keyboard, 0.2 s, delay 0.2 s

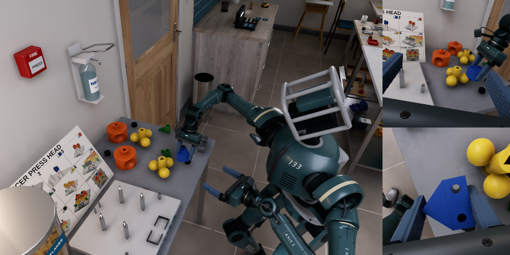R 9 941 982, -16 94 -31, -89 0 46, 53. L 123 776 698, -76 7 65, 65 7 75, 110. Base. Camera 1078, 3 62 78, 100 -4 0

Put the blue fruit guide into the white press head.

R> r1 x10
